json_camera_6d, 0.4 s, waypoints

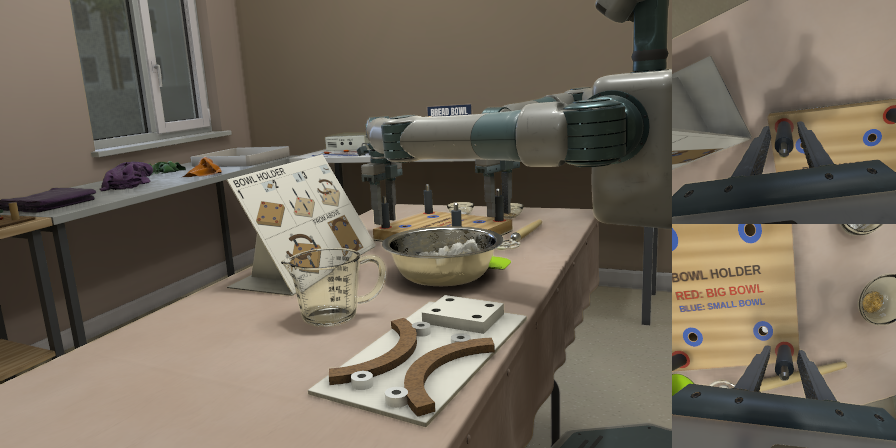R 467 -37 1746, 8 97 22, 85 -18 49, 50. L 143 -17 1782, 8 97 22, 69 -21 69, 50. Base. Camera 445, -8 -97 -22
{"right": {"position": [0.467, -0.037, 1.746], "rotation": [-0.516, -0.148, 0.844, 0.853, -0.185, 0.489], "gripper": 0.050}, "left": {"position": [0.143, -0.017, 1.782], "rotation": [-0.718, -0.103, 0.688, 0.691, -0.213, 0.690], "gripper": 0.050}, "base": [0.000, 0.000, 0.000]}

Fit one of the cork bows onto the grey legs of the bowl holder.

{"right": {"position": [0.466, -0.049, 1.743], "rotation": [-0.515, -0.148, 0.844, 0.853, -0.185, 0.488], "gripper": 0.050}, "left": {"position": [0.142, -0.026, 1.780], "rotation": [-0.722, -0.094, 0.685, 0.686, -0.216, 0.694], "gripper": 0.050}, "base": [0.000, 0.000, 0.000]}
